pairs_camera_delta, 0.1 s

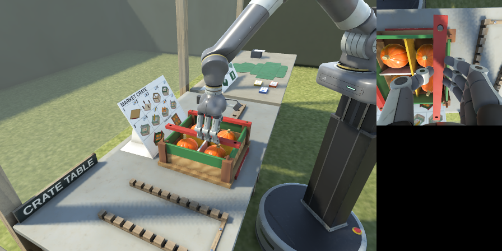R 93 36 889, 2 87 49, -51 43 -75, 21, tips 0 -25 176, 30 19 178, 0 20 178, -30 20 178. Base. Camera 677, -2 -86 -51

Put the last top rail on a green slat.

position x=-32 y=+24 z=-27 rotation rx=-0.3 ry=-3.2 rz=-1.1 grip=-15 thumb thumb_x=+0 thumb_y=+14 thumb_z=-4 index index_x=+0 index_y=-7 index_z=-3 middle middle_x=+0 middle_y=-6 middle_z=-2 ring ring_x=+0 ring_y=-7 ring_z=-3 | base forward=+0 left=+0 turn_left=+0.0
